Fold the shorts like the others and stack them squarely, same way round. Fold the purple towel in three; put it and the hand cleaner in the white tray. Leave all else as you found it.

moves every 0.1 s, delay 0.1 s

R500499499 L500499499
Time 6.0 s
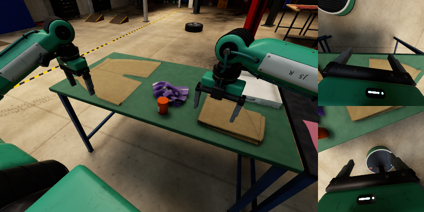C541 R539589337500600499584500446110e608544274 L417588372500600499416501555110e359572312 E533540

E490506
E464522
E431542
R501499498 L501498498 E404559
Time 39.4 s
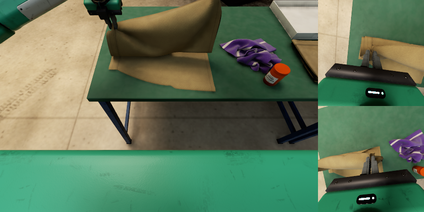C561 R540563391500590543600500500004e611547317 L450590391500594533600500499010e378557317 E500560

R501489521504500500500 L500483524506500500500
R501490520505500500500 L500486524506500500500
R501491521505500500500 L500488524506500500500
R502492522504500500500 L500490524506500500500
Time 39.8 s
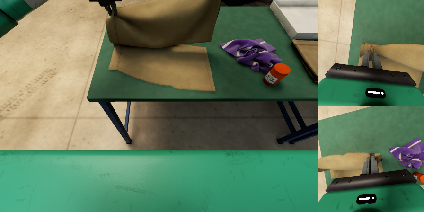C561 R541560401500587549600500500004e607546319 L450584402500591541600500499010e382554319 E500560

R501496521504500500500 L500496524506500500500
R500501519505500499500 L500502523506500500500
R501504518505501499500e494501503 L499506521506499500500
R501504518504501500500 L500507521506500500500
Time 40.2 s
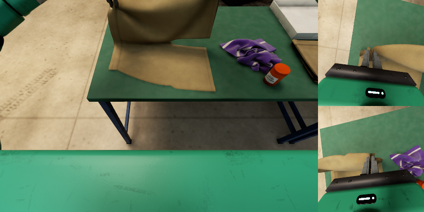C561 R541559410500584554600500500004e604546321 L450584412500588548600500499010e386555321 E500560

R501505518504500500500 L501509520505500500500
R500510518504500500500 L500512519504500500500
R501512518504500500500 L500515519504500500500e509505504
R501511516504500500500 L500514518505500500500e509505504
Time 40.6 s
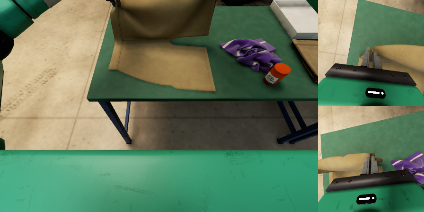C561 R541563419500581558600500499004e602548322 L450589422500585553600500499010e389557323 E500560

R500506509 L499507510e507507503
Le503503501
L500499498
hold
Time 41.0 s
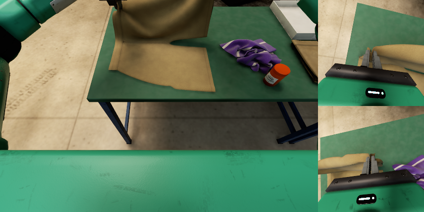C561 R541566422500580561600500500004e601549322 L450592426500582557600500499010e390559323 E500560

hold
hold
hold
hold
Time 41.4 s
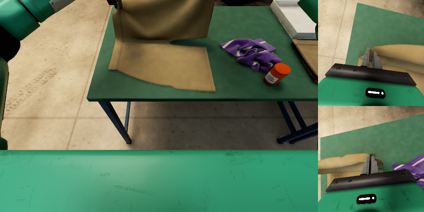C561 R541565422500580561600500500004e601549322 L450592426500582557600500499010e390559323 E500560

hold
hold
hold
hold
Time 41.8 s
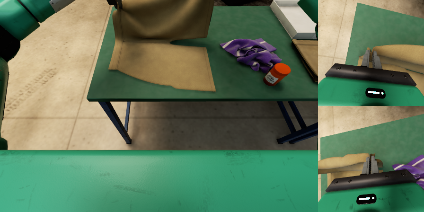C561 R541565422500580561600500500004e601549322 L450592426500582557600500499010e390559323 E500560

hold
hold
hold
hold
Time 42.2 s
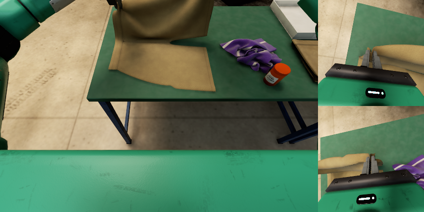C561 R541565422500580561600500500004e601549322 L450592426500582557600500499010e390559323 E500560

hold
hold
R500506490502500500500 L500503489501500500500
R500514481504500500500 L500507479503500500500
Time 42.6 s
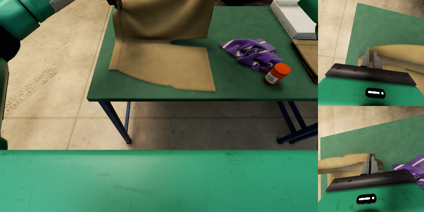C561 R541566422500579561600500500004e602550322 L450592425500582557600500499010e389559322 E500560

R501518476505500500500 L499509475504500500500
R500518476504500500500 L500508476503500500500
R500519478504500500500 L500508480502500500500
R500519480503500500500 L500509485502500500500
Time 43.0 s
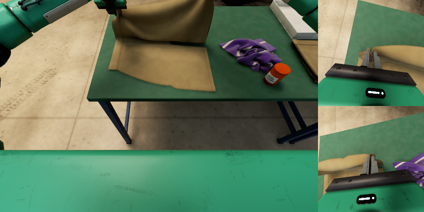C561 R541574412500575566600500500004e611556317 L450596416500579561600500499010e381563318 E500560

R500518480503500500500e513509491 L500509487502500500500
R499517479503500500500 L500508486502500500500
R500518478503500500500 L499507486503500500500
R500518479503500500500 L499508486
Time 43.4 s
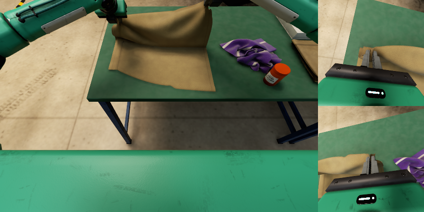C561 R541582404500572570600500500004e617561313 L450600410500577563600500499010e377565315 E500560

R500518479503500500500 L500508486502500500500
R500518479503500500500 L500509486503500500500
R500520477503500500500 L500510485
R499521475504500500500 L500511484502500500500
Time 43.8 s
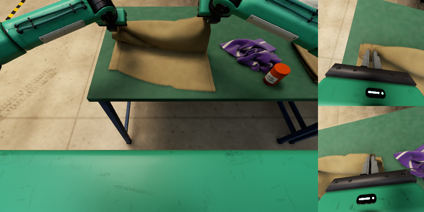C561 R541590395500568573600500500004e622566308 L450605404500575566600500499010e374568313 E500560

R499523473504500500500e508512490 L500512483503500500500
R500523474503500500500e508511490 L500512483503500500500
R500523474503500500500e509512489 L500511484503500500500
R500523473503500499500 L499512484502500500500
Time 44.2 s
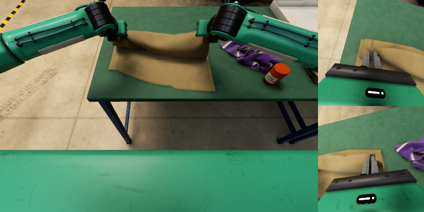C561 R541600384500564577600500500004e627572303 L450610397500572569600500499010e370572310 E500560

R500523473503500499500 L500512483502500500500
R500523474503501500500 L500512483503500500500
R500521474503501500500 L500513483503500500500
R499519474503500500500 L500512483503500500500
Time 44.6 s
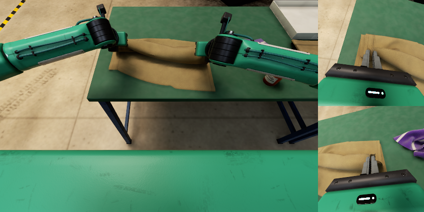C561 R541611373500561580600500499004e629578299 L450616391500570572600500499010e367575306 E500560

R499518474504500500500 L500511482503500500500
R500518475504500500500e504511491 L500511482503500500500
R500517475504500500500 L499512482503500500500
R500517474503500500500 L499512482503499500500
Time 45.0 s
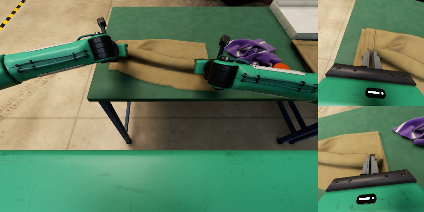C561 R541619362500556583600500500004e631583294 L450621383500566575600500499010e365579303 E500560

R500514473 L500510480503500500500
R500511473 L500507479503500500500
R500509473e501507494 L499506479
R500508474e501505495 L500505481502500500500
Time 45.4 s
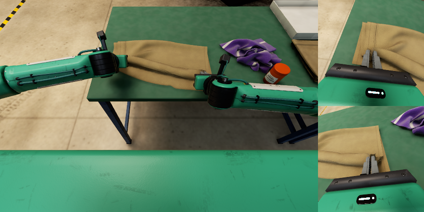C561 R541625351500554584600501500004e633588290 L450625375500563578600500499010e362582299 E500560

R500504484 L500503488
R500501494
R500500499
hold
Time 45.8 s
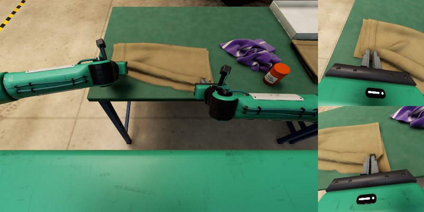C561 R541626345500554584600501500004e633589289 L450627371501562579600500499010e362584298 E500560

L500499499
hold
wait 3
R503499496501500499516 L497499496500500500515
R506500493501500499536 L494499493500500500535
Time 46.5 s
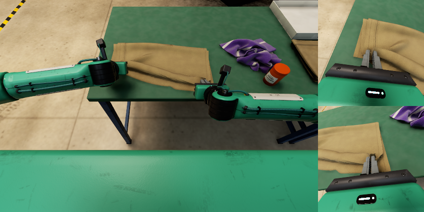C561 R541626345500554584600500500016e633589289 L450627371501562578600500499016e361583297 E500560

R508500491500500500500 L492499492
R509499490500500500513 L492499492500500500517
R507498489 L493498492
R504497489499500500500 L494497490
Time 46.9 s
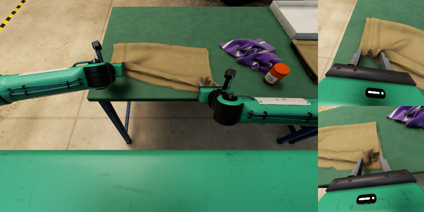C561 R545626341500554584600500500050e637588285 L446627368500562578600500499055e358583294 E500560

R502493489497500500500 L497493488497500500500
R501490490495500500500 L498490486494500500500
R500490492494500500500 L499488485494500500500
R499494495 L499489485494500500500
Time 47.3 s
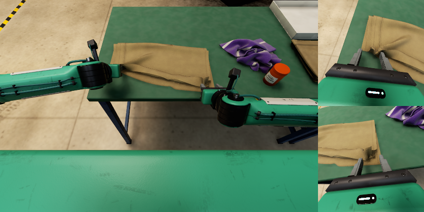C561 R545623337500559580600500500050e638586285 L445623362500567574600500499055e356580293 E500560

L499492491496500500500
hold
hold
hold
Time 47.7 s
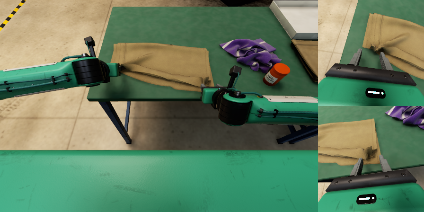C561 R545623337500560580600500500050e637586285 L445621360500570572600500499055e356578293 E500560

R500499499
hold
R500499499499500500505 L501499499500500500505
R497496503494501501500 L505496502495501501500
R493492509488502502505e492488518 L511493506488502502507
R491490512484502502500 L514491508485503502500
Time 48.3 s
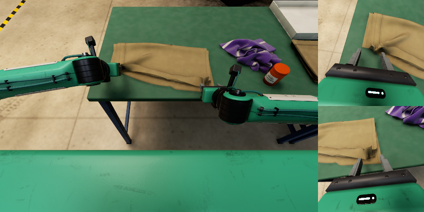C561 R544622338500565576600501499061e636583289 L446620361500573568600501498065e358576297 E500560

R491490512483502502505 L514490507484504503505
R490489510483503502500 L514489506484504503500
R490489510483503502500 L515489506485503502500
R490494513484503502500 L520494507486504502500
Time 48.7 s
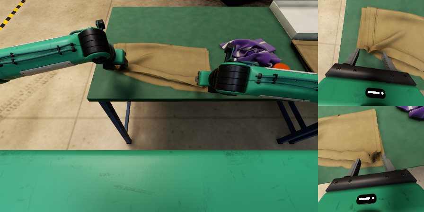C561 R540618343501582558600502495065e630579298 L453617364500587549600504492070e366571306 E500560

R489500515485503502503 L525499508487505502505
R489503516485504502500 L527502509488506502500e530495524
R489503516485504502500e481497519 L527503509488506501500
R489503516485504502500 L527503508488506501500
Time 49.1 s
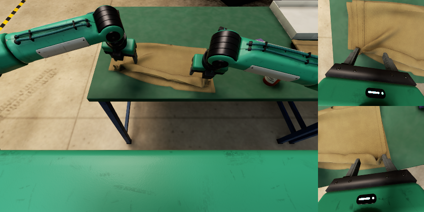C561 R536618350501593537599503489068e623577305 L463616368500595531599505484075e378569316 E500560

R488503516486504502504 L527504508488506501504
R488503516486504502500 L527504508488506501500
R489503516486504501500 L528504508488505502500
R490510513486503501500 L529511506489503501500
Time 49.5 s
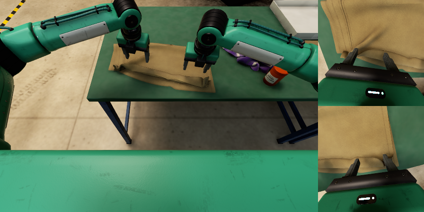C561 R531620357500599515598502482072e613578313 L475619372500599512597503474079e393569324 E500560

R493519509487501501500 L530521504490501500500
R496522505491500500500 L521524501494500500500
R499519502 L508520500498500500500
R499511499 L500511499
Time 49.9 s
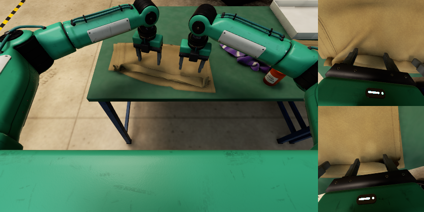C561 R528628361500600499598500480072e608581315 L485627373499600500596501472079e404574327 E500560

hold
hold
hold
R500501497 L499501497
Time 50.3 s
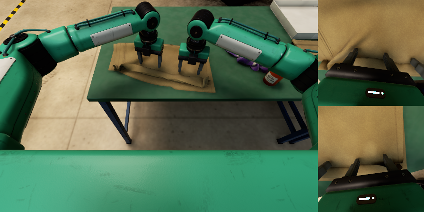C561 R528630361500600499598500480072e608582315 L485629374500600500596500472079e404575327 E500560

R499502495 L498501495
R498501492 L497501492
R498500490 L497500490
R498499489 L497499489
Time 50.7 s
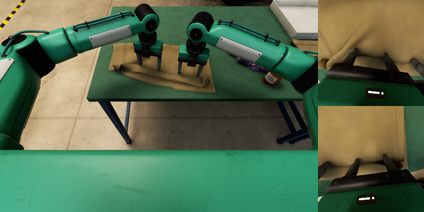C561 R528630358500600499598500480072e609583314 L484630371500600500596500473079e402575326 E500560

R497499489 L497498489
R497498487 L496498488
R497497485 L496498487
R497496485e502498499 L496497486
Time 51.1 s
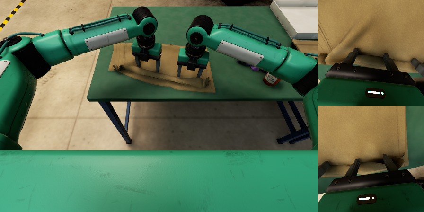C561 R527630353500600500598500480072e610584313 L483629366500600500596500472079e399576325 E500560

R497497486e502499499 L496497487
R498498492e501499500 L497498492
hold
hold
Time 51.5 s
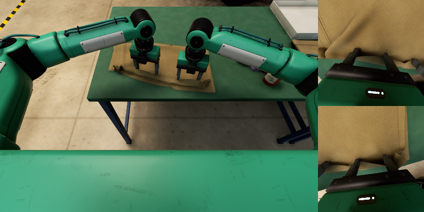C561 R526629350500600500598500480072e611583313 L482629363500600500596500472079e397576324 E500560

hold
hold
R498499493 L499499495
R497499488 L497499490
R497499486 L496499488
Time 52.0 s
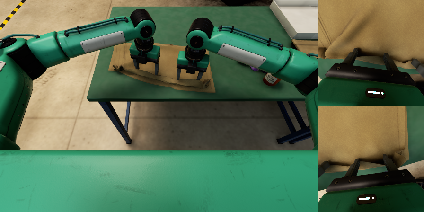C561 R525629348500600499598500480072e611583313 L482629361500600500596500473079e396576323 E500560

R497499487 L496499488
R497500487 L497499488
R497500487 L497499488
R497500485 L496500487e494498498
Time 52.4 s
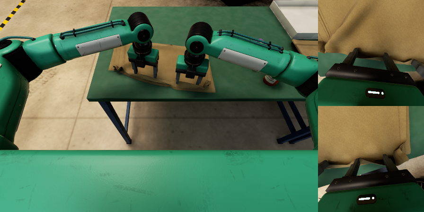C561 R524629343500600500598500480072e611584312 L480629357500600500596500472079e393577322 E500560

R497500484 L495500486
R497501483 L496500485
R496501483 L496500485
R496500483 L496500486
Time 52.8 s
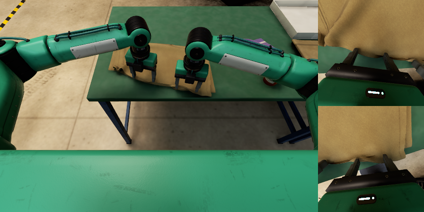C561 R523630336500600500598500480072e612585311 L479629351500600500596500472079e390576321 E500560

R497500485 L496500487
R498500490 L498500491
hold
L500499499
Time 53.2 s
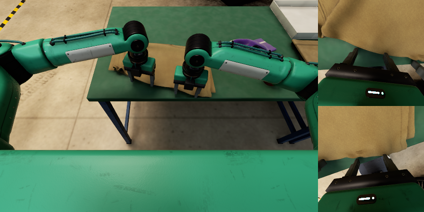C561 R522630331500600500598500480072e612586311 L477629347500600500596500473079e388577320 E500560

hold
R500496500500500500497 L499496500500501500481
R499482500 L498483501
R498468502 L496472505500499500460
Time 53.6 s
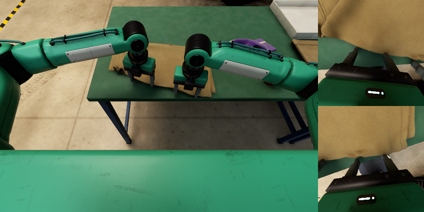C561 R522629331500600499598499480069e611585312 L477628347500600500596500472065e388575320 E500560

R495467508500497500500e493481511 L490475516500493500475
R492475514500495500496e493478512 L484486527500487500471
R491479517500494500500e490480512 L481492532500485500500
R491480516500494500500e488485511 L482493531500485500494
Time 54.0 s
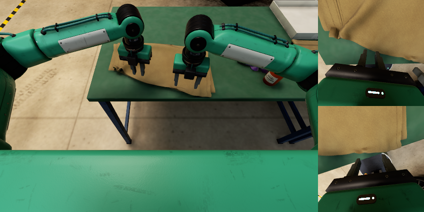C561 R520617336500600499599500485065e608577317 L472620356500600500599500484010e386571320 E500560

R492485512500494500500e492488508 L487496525500487500500
R494490509501494500500e494489506 L492501519501489500494
R495493508501493500500e495490505 L495503517501490500500
R495494507500494500500 L495503515500491500500
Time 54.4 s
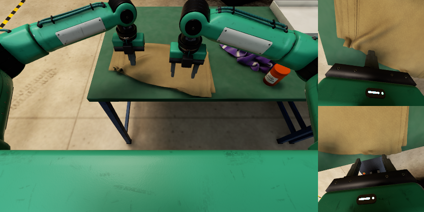C561 R517611341500600500600500494065e605571319 L467619366500600500600500503000e386571320 E500560

R497496504500496500500 L497502509
L499501502501498500500
R500499499 L500499499
hold
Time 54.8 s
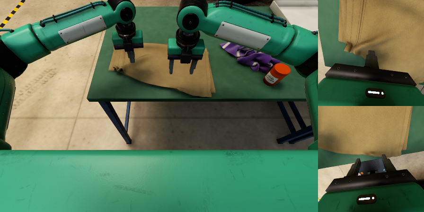C561 R516610343500600500600500499065e604571320 L466620370500600500600500510000e387571320 E500560

L500501498500501500500
L500515494500506500500
L498528489500510501500
L491523492500507500500
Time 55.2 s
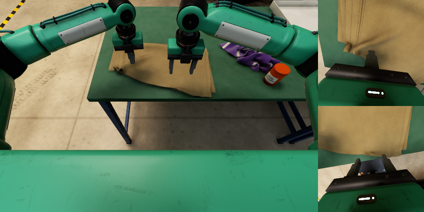C561 R515610343500600500600500499065e604571320 L466625368500600500600500504000e386574319 E500560

L484511497500503500500
L480503500
L479500500
L478499501
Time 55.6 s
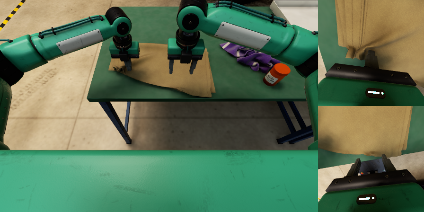C561 R515610343500600500600500499065e604571320 L459630367500600500600500499000e380575316 E500560

L478499501
L478499501
L478499500
L477499500
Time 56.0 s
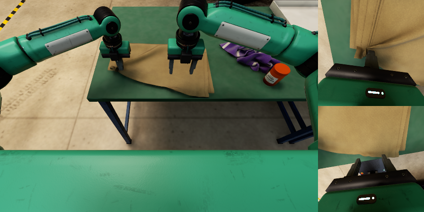C561 R515610343500600500600500499065e604571320 L450630368500600500600500499000e374575311 E500560

L478499501e488495492
L478499501
L478499501
L478500500
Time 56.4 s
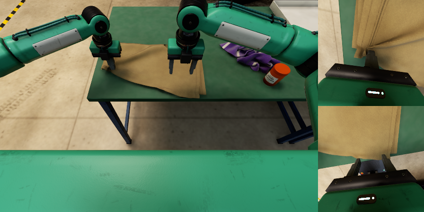C561 R515610343500600500600500499065e604571320 L440630369500600500600500499000e368573307 E500560

L479497502500500500525
L485483511
L492470522500500500530
L502472533
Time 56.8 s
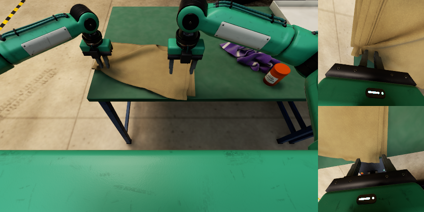C561 R516610343500600500600500499065e604571320 L432625372500600500600500499035e367570307 E500560

L510482539500500500513
L513487542
L513488541501500501504
L514492537e536491523
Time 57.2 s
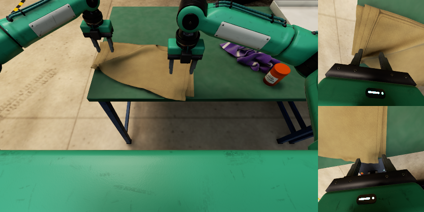C561 R515610343500600500600500499065e604571320 L436618389500600499600500499055e380567317 E500560

L515496533501500500505
L515499531
L514500529
L509500517
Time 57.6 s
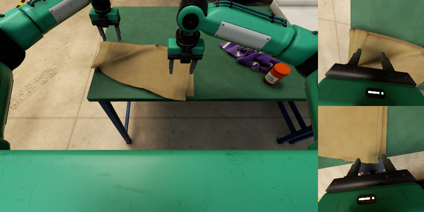C561 R515610343500600500600500499065e604570320 L442616404500600499600500499060e395565325 E500560

L504499505
hold
hold
hold
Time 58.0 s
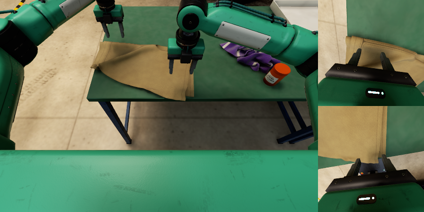C561 R515610343500600500600500499065e604570320 L443616407500600500600500499060e397565326 E500560

hold
hold
L501500499
hold
hold
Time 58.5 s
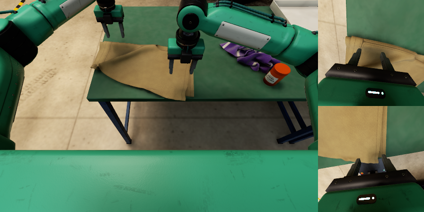C561 R515610343500600500600500499065e604570320 L444617407500600500600500499060e397565326 E500560

hold
B500501499
B500504497
B499508495
L499499499 B499512492
